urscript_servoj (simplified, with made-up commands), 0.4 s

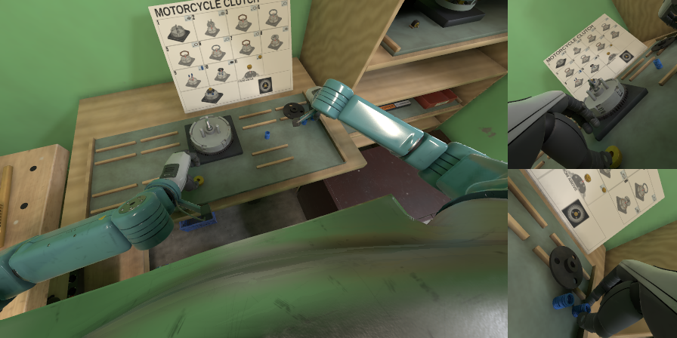R joints 27 46 -36 111 7 -82 45, 498 -353 40, 4 -32 -95, 98 -18 10, 5, tips 16 32 124, 16 60 126, 6 43 74. L joints 42 38 -81 136 -8 -84 79, 376 66 67, 26 -15 -95, -95 16 -28, 39, tips 15 -20 124, 24 -74 125, 7 -74 125. Torso joints 354. Base. Camera 113 -19 530, 44 -14 -89, -29 -96 0
right: servoj([0.4686, 0.8018, -0.6198, 1.9295, 0.1183, -1.4258, 0.7826])
right: rq_move(243)
right: set_thumb([0.016, 0.032, 0.124])
right: set_index([0.016, 0.060, 0.126])
right: set_middle([0.006, 0.043, 0.074])
left: servoj([0.7357, 0.6606, -1.4123, 2.3728, -0.1469, -1.4720, 1.3854])
left: rq_move(152)
left: set_thumb([0.015, -0.020, 0.124])
left: set_index([0.024, -0.074, 0.125])
left: set_middle([0.007, -0.074, 0.125])
set_torso([0.354])
set_base([0.000, 0.000, 0.0000])

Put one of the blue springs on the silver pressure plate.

right: servoj([0.4704, 0.8068, -0.6154, 1.9369, 0.1251, -1.4319, 0.7797])
right: rq_move(255)
right: set_thumb([0.015, 0.038, 0.122])
right: set_index([0.017, 0.053, 0.124])
right: set_middle([0.006, 0.043, 0.071])
left: set_thumb([0.016, -0.020, 0.124])
